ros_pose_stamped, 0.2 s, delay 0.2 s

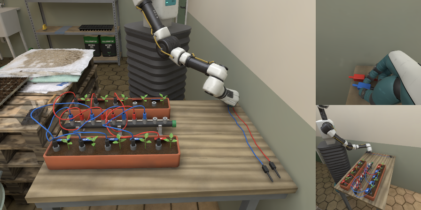R 509 -15 22, -39 51 -77, 80 60 0, 1, tips 16 34 124, 16 56 125, 7 44 66, -10 40 59, -21 41 53. Base. Camera 922 -945 586, -60 60 -53, 70 71 1
pose: {position: {x: 0.5089, y: -0.0145, z: 0.0218}, orientation: {x: -0.420, y: -0.841, z: -0.153, w: 0.306}}
gripper: {position: 0.0009}
thumb: {thumb_x: 0.0163, thumb_y: 0.0344, thumb_z: 0.1244}
index: {index_x: 0.0158, index_y: 0.0565, index_z: 0.1255}
middle: {middle_x: 0.0066, middle_y: 0.0441, middle_z: 0.0659}
ring: {ring_x: -0.0095, ring_y: 0.0404, ring_z: 0.0585}
little: {little_x: -0.0214, little_y: 0.0407, little_z: 0.0531}
base: {forward: 0.0000, left: 0.0000, turn_left: 0.000}

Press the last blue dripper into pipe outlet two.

pose: {position: {x: 0.5082, y: -0.0191, z: 0.0924}, orientation: {x: -0.443, y: -0.834, z: -0.130, w: 0.304}}
gripper: {position: 0.0000}
thumb: {thumb_x: 0.0171, thumb_y: 0.0551, thumb_z: 0.1164}
index: {index_x: 0.0194, index_y: 0.0366, index_z: 0.1165}
middle: {middle_x: 0.0066, middle_y: 0.0451, middle_z: 0.0631}
ring: {ring_x: -0.0105, ring_y: 0.0419, ring_z: 0.0566}
little: {little_x: -0.0214, little_y: 0.0417, little_z: 0.0511}
